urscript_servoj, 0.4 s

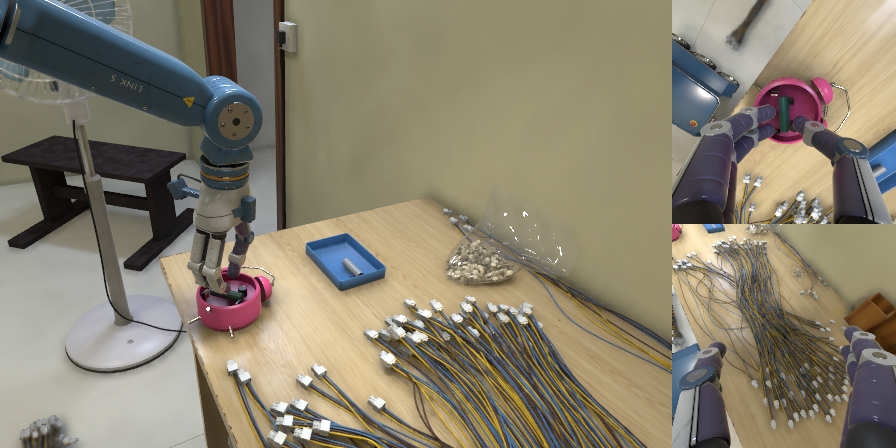R joints 166 37 94 11 -46 3, 609 -292 264, 48 56 -68, 84 -52 17, 126, tips 0 -75 146, 12 74 147, -12 74 147. L joints 149 45 85 134 64 34, 511 503 71, -5 4 -100, 80 60 -2, 19, tips 0 19 145, 12 -17 146, -12 -18 146. Torso joints 550. Camera 365 -32 458, 45 75 -48, 87 -49 5
servoj([2.8902, 0.6410, 1.6389, 0.1906, -0.8055, 0.0508]) # right
rq_move(0) # right
set_thumb([0.000, -0.075, 0.146]) # right
set_index([0.012, 0.074, 0.147]) # right
set_middle([-0.012, 0.074, 0.147]) # right
servoj([2.5987, 0.7838, 1.4849, 2.3401, 1.1203, 0.6002]) # left
rq_move(217) # left
set_thumb([0.000, 0.019, 0.145]) # left
set_index([0.012, -0.017, 0.146]) # left
set_middle([-0.012, -0.018, 0.146]) # left
set_torso([0.550])

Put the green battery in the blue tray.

servoj([2.8907, 0.6413, 1.6401, 0.1900, -0.8037, 0.0512]) # right
servoj([2.6315, 0.8275, 1.5019, 2.3374, 1.1067, 0.6015]) # left
set_thumb([0.000, 0.018, 0.145]) # left
set_middle([-0.012, -0.017, 0.146]) # left
